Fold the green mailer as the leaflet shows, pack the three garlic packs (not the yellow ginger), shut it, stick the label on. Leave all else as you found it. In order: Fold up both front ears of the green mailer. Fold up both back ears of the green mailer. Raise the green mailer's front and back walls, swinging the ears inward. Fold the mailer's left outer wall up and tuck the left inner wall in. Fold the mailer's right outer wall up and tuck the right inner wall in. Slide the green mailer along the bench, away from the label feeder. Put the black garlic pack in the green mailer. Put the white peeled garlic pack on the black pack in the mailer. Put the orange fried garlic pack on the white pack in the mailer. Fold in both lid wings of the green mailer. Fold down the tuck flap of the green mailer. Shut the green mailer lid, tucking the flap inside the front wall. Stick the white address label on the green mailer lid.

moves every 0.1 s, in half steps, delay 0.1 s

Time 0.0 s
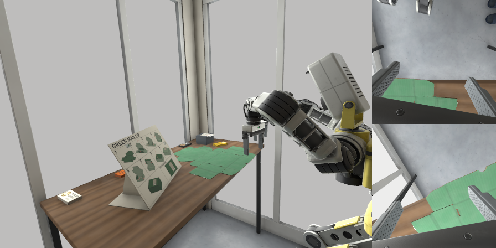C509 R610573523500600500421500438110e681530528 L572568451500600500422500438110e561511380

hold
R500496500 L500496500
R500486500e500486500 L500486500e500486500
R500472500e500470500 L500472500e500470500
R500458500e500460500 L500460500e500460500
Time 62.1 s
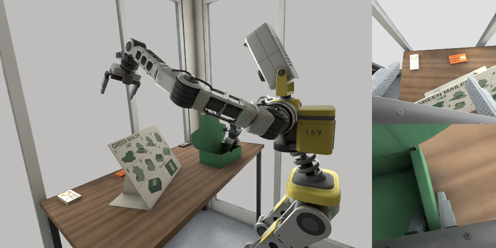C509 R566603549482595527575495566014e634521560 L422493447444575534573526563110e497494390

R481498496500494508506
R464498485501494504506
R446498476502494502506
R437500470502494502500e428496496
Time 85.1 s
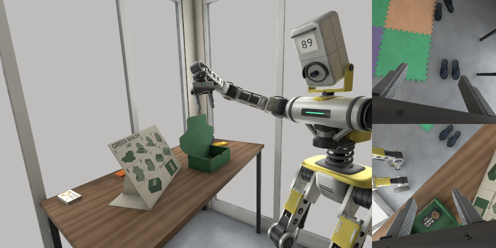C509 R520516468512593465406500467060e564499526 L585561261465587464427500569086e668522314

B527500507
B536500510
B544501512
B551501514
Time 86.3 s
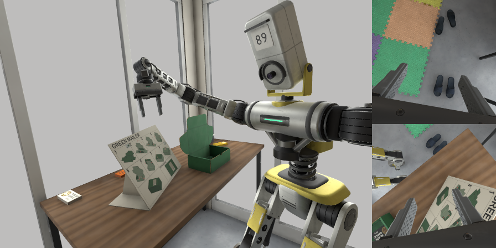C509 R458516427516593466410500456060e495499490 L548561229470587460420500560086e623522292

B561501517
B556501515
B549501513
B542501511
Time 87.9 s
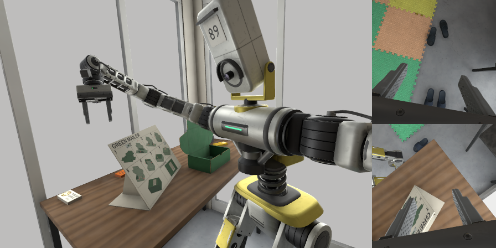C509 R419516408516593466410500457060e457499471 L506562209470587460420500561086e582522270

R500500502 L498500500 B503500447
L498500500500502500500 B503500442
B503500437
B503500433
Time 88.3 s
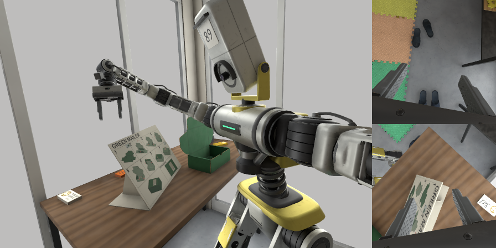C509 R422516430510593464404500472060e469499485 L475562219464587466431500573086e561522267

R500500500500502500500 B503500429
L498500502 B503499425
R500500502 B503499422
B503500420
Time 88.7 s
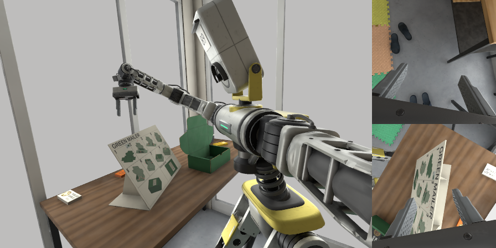C509 R430516457502593463400500494060e488499502 L438562240457587474448500586086e532522269

B503500418
B504500416
B504500415
B504500415
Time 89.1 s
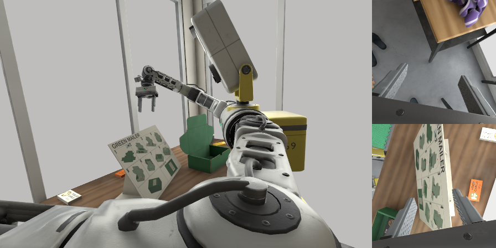C509 R447516486493593463402500518060e514499515 L401562273452587486471500596086e499522279

B503499415
B503499415
B504500416
B504500418
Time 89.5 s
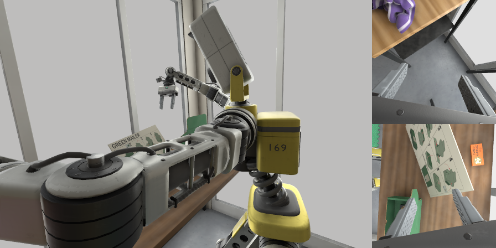C509 R471516511484593466410500543060e543499522 L373562317450587498496500600086e469522297

B503500421
B503500423
B503500426
B503500430
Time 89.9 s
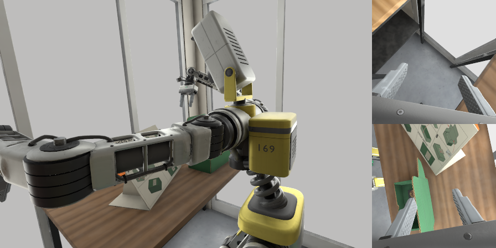C509 R499516527476593471423500563060e572499521 L357562363451587510520500598086e445522320

B503499434
B503499439
B502500443
R498500498 L500500498 B502500449
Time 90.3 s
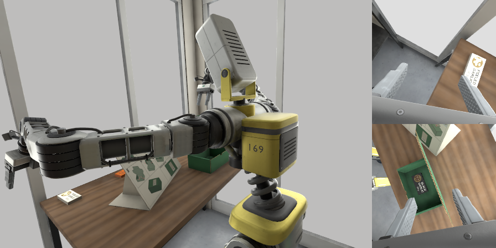C509 R525516536471593476437500577060e595499515 L352562403454587520540500592086e431522344

B502500454
B502500460
L500500500 B501500466
L500500498 B501500473
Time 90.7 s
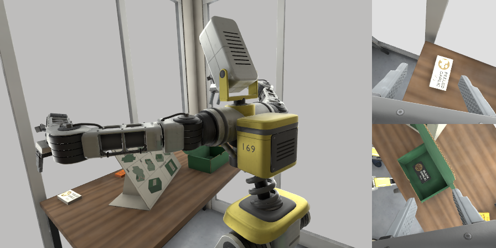C509 R543516539468593481448500586060e610499508 L354562431457587526552500585086e423522362

B501500479
R498500500 L500500498 B501500486
R498500500500498500500 L499500496500498500500 B500500493
hold
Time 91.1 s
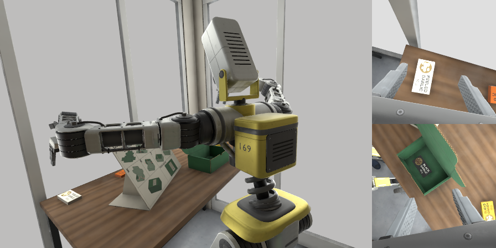C509 R552516539466593483454500589060e616499504 L356562444459587529558500582086e421522370

hold
hold
hold
hold
L500516498500500498500
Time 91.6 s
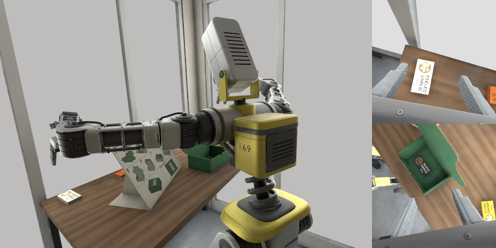C509 R552516539467593483454500589060e616499504 L356561444459587529557500582086e421522370

L499534494497500496500
L498564488494500493500
L497588484492498489500
L496604482491498487500
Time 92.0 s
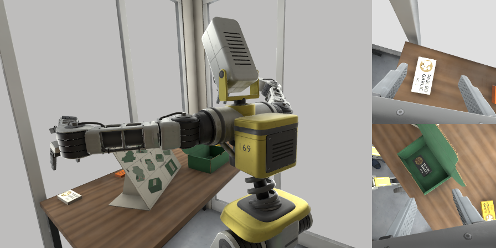C509 R552516539466593483454500589060e616499504 L356569443462588527557500582086e421523371

L497604484492500489497
L498598488494500493497
L501588494497500496497
L502570498
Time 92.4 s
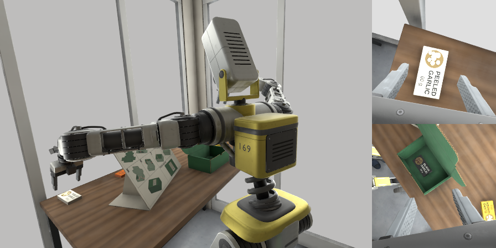C509 R552516539467593483454500589060e616499504 L355591440468592521557500582083e420527375

L500550500500500500497
L500532500
L500520500500500500497
hold
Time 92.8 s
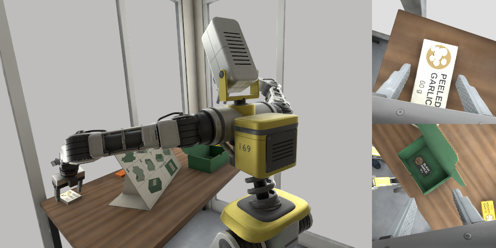C509 R552516539467593483454500589060e616499504 L356603440469593521557500582077e420531378

hold
hold
L500500500500500500497
hold
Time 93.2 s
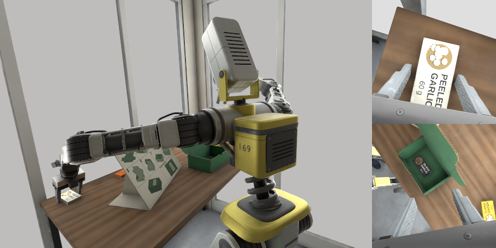C509 R552516539466593483454500589060e616499504 L355604440469593521557500582074e420531378

L500500500500500500497
hold
L500500500500500500497
hold
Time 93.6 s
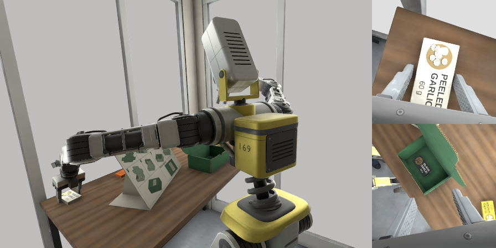C509 R552516539467593483454500589060e616499504 L355604440469593521557500582068e420531378

L500500500500500500497
hold
L500500500500500500497
hold
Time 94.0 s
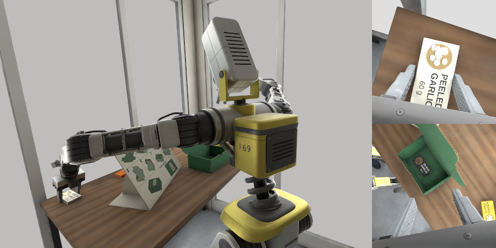C509 R552516539467593483454500589060e616499504 L355604440469593521557500582062e420531378

L500500500500500500497
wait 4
L500502500
hold
hold
L500492500
L500480500
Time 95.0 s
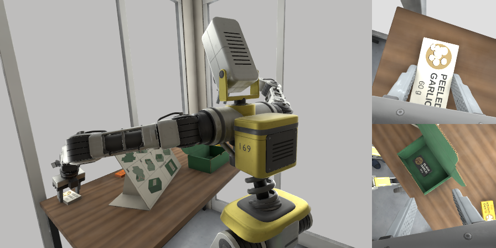C509 R552516539466593483454500589060e616499504 L356604440469593521557500582057e420531378

L498458502
L503440504500502500500
L509412513502510500500
L514388520500520500500
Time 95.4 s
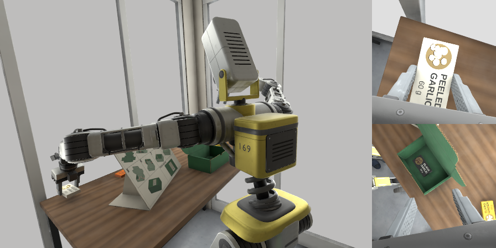C509 R552516539467593483454500589060e616499504 L356594440469593521558500582057e420529376

Re500500500 L522374526500526500500e501468496
L524370530500528500500
L523370530500528500500
L523370530500528498500
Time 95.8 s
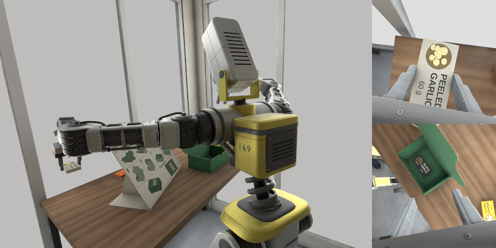C509 R552516539467593483454500589060e616499504 L360566446474593527572500569057e420523374

L525372532500528498500
L529376531500528500500
L543392530500528500500
L561412528500530500500
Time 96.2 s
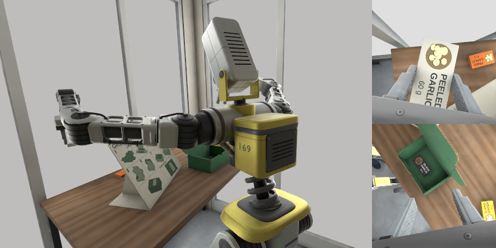C509 R552516539467593483454500589060e616499504 L366539452480593532585500552057e419516382

L584442530500530500500
L604466530500530500500e504492481
L620486528500528500500
L632498526500528500500
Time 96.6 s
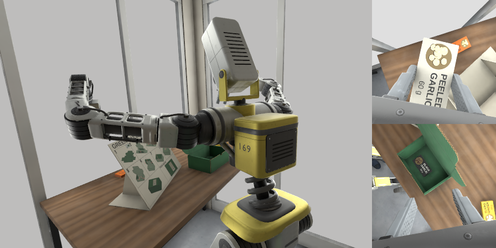C509 R552516539467593483454500589060e616499504 L386528458488593536595500532057e420512383

L636504527500530498500
L638504527500530498500
L639504529500530498500
L639504529500530498500
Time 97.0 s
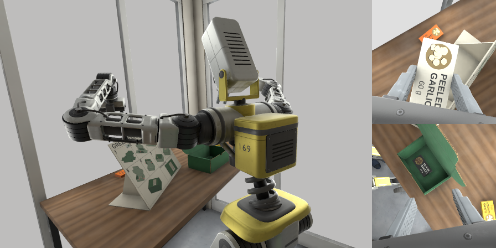C509 R552516539467593483454500589060e616499504 L415528464495593537599501510057e420513380

L638504527500530498500e501482526
L638504527502530498500
L641504528502530498500
L639504529500530498500
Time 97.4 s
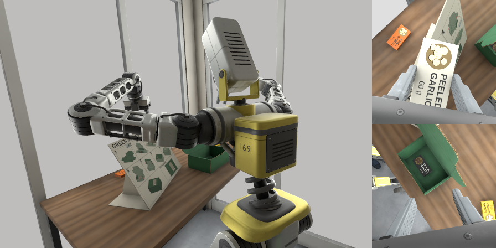C509 R552516539467593483454500589060e616499504 L444528469503593538599501488057e420509386

L638502527500530498500
L638502527500530498500
L638504527500530498500e528468584
L634506527500530498500
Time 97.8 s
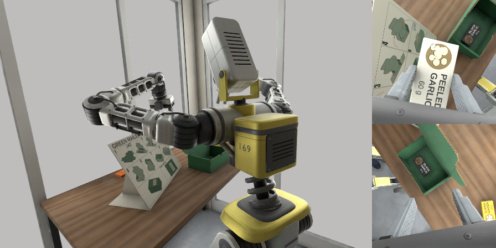C509 R552516539467593483454500589060e616499504 L474529475512593535594501466057e423505402

L625516530500528498500
L614530536502524498500
L599550543502520498500
L585568548500516498500
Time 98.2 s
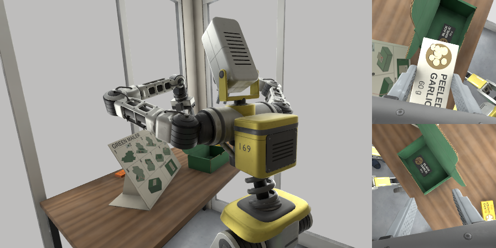C509 R552516539467593483454500589060e616499504 L500534482519593532586500448057e432500421

L572588553500512500500
L561602559502510500500e542536565
L555608560502510500500
L551608561502508500500
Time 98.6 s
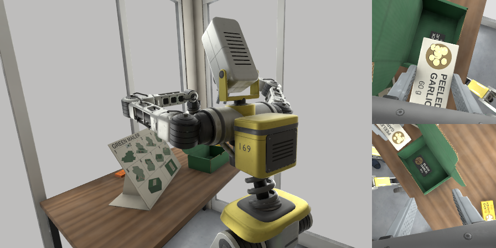C509 R552516539467593483454500589060e616499504 L516553493522593530580500440057e441506437

L551610559502508500500
L546610556500508500500
L529604541
L512598526502502500500
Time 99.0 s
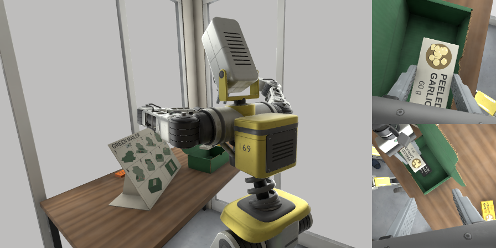C509 R552516539467593483454500589060e616499504 L527576505524593528576500435057e452518449

L497592515
L493584507
L495562503
L496540501
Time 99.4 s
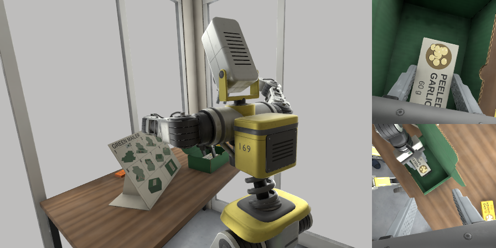C509 R552516539467593483454500589060e616499504 L527595508524593528576500435057e456529452

L498522500
L500514500
L500506500
hold
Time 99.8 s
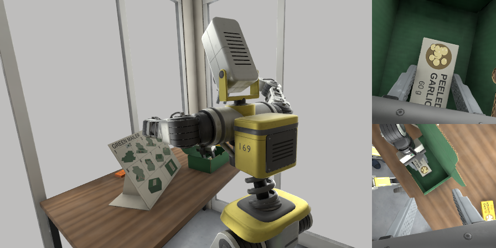C509 R552516539467593483454500589060e616499504 L527600508524593529576500435058e456533452

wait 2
L498502500500500500517
hold
L500500500
hold
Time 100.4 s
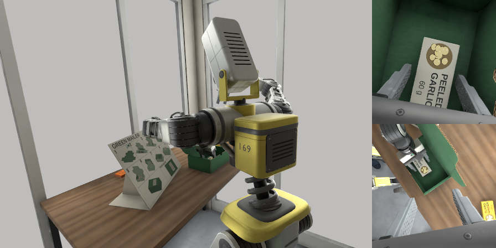C509 R552516539467593483454500589060e616499504 L527600508524593529576500435074e456533451

L500496500
L502484500
L502466500
L502436498
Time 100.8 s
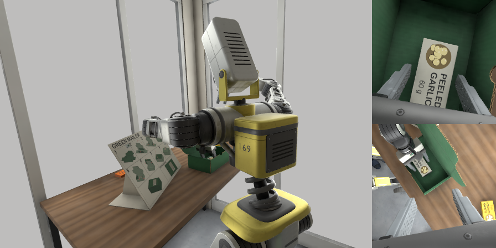C509 R552516539467593483454500589060e616499504 L527597508524593529576500435074e456532451

L501412496e491446498
L491396486
L478390474502498498497
L463390461504496497500
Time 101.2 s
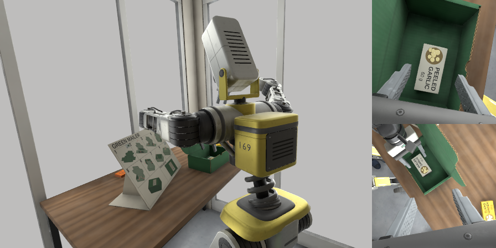C509 R553516539466593483454500589060e617498504 L526578505524593529576500435073e453522450

L451390451504496497500
L446392446505496497500
L444394444505496497496
L440400447504496499500
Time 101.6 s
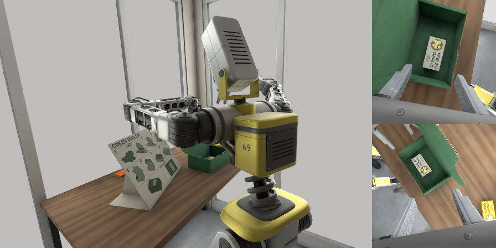C509 R552516539466593483454500589060e617498504 L515554495526591534578501438067e442511440

L433410451504496499500
L421424455504496497500e452480414
L410440459504496497497
L397456464504498497500
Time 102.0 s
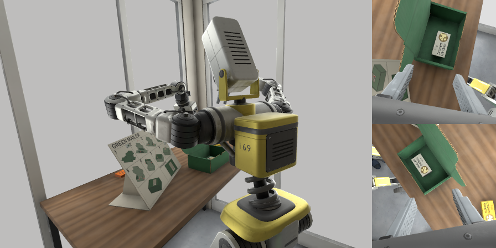C509 R552516539466593483454500589060e617499504 L500536484526589538580502440064e431504423

L387472468504498497500
L376486474504496497500
L371496478506496499497
L369500478504496499500
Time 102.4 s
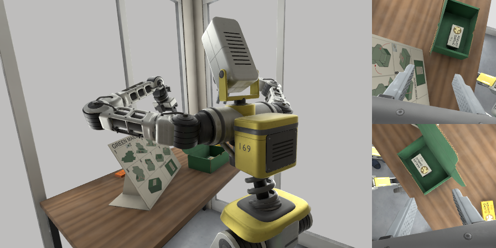C509 R552516539466593483454500589060e616499504 L475530478527587542582502442061e422509403

L367502478504496499500
L367502478504496499500e496518431
L367500478506496499497
L368500476504496499500
